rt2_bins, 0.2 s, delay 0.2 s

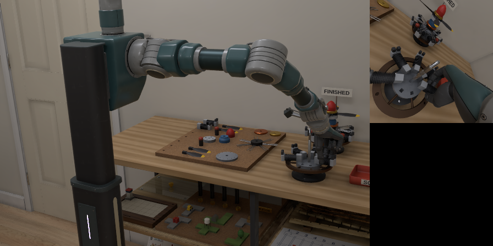R 394 -586 76, -4 -3 -100, 97 -26 -3, 20, tips 14 30 124, 24 64 125, 7 65 126, -10 43 56, -22 41 51. Base. Camera -1105 -952 695, 82 49 -30, 50 -86 -5

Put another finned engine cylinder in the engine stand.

0 128 128 127 129 127 129 242 128 128 128 128 128 128 128 128 128 128 128 128 128 128 128 128 128 128
